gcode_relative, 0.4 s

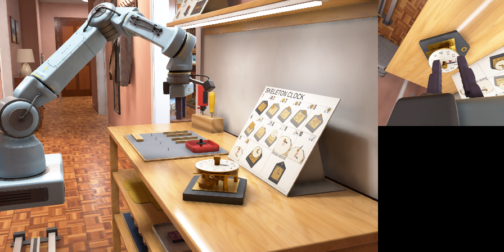R 503 -223 215, 1 0 -100, 56 83 0, 26. Base. Camera 179 -1253 387, 32 93 -19, 95 -32 0

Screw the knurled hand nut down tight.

G91 G1 X-8.3 Y8.3 Z6.3
